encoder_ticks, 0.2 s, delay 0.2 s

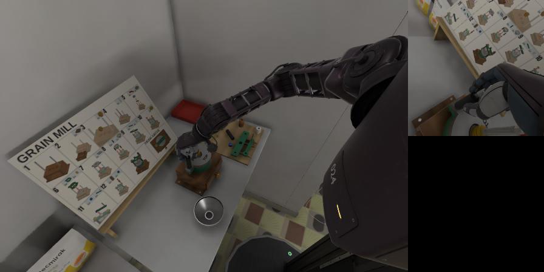R joints 26 55 -52 113 29 -56 46, 455 -184 180, 0 5 -100, 98 20 1, 19, tips 13 23 105, 19 55 106, 5 54 105, -9 36 47, -19 35 43. Torso joints 852. Base. Camera 262 182 742, 22 -63 -74, -96 -29 -4
2349,2670,1452,3339,2383,1415,2568,19,13,23,105,19,55,106,5,54,105,-9,36,47,-19,35,43,852,0,0,2048

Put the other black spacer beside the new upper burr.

2364,2711,1464,3344,2435,1430,2543,27,12,20,105,19,59,106,5,59,105,-9,34,51,-18,34,49,852,0,0,2048
